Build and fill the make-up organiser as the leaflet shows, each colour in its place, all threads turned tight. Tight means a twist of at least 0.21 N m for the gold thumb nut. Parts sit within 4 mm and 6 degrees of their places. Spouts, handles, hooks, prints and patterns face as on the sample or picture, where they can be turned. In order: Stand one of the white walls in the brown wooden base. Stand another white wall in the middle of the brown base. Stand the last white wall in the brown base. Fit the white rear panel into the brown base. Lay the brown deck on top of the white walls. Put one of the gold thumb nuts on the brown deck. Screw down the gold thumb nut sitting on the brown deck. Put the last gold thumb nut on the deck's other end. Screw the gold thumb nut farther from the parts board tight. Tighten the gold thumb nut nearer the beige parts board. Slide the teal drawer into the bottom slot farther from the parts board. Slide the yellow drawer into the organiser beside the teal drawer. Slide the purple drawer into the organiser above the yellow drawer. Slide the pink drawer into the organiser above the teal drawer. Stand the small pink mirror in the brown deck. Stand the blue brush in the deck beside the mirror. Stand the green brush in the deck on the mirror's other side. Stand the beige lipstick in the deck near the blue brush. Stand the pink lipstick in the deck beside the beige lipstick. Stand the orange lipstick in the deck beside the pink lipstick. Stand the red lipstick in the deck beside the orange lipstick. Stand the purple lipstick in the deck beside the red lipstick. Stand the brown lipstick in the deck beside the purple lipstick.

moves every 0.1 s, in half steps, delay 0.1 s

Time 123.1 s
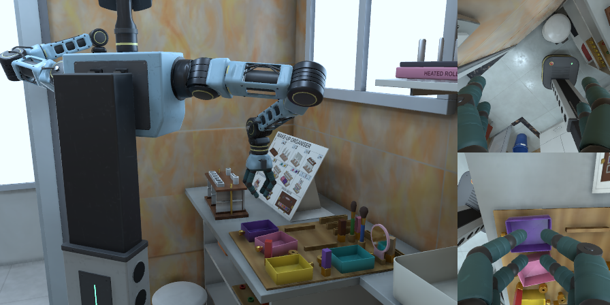C513 R527605569500600500597500525011t519486630i519514630m481513630r481487630e550511507 L376528647500600500594500465112t519566631i519434631m481434631r481566631e316498606

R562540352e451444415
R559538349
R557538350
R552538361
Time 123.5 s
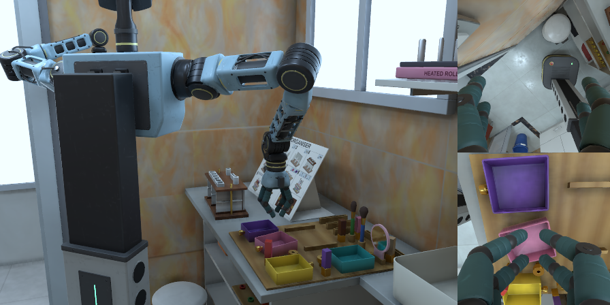C513 R537612544500600501597500526014t519485631i519515631m481515631r481486631e542501492 L376528647500600500594500465112t519566631i519434631m481434631r481566631e316497606

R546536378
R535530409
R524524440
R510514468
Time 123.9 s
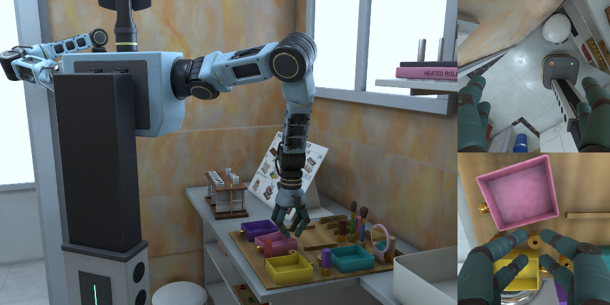C513 R545618523500600501597500526014t519485631i519515631m481515631r481485631e538495489 L376528647500600500594500465112t519566631i519434631m481434631r481566631e316497606

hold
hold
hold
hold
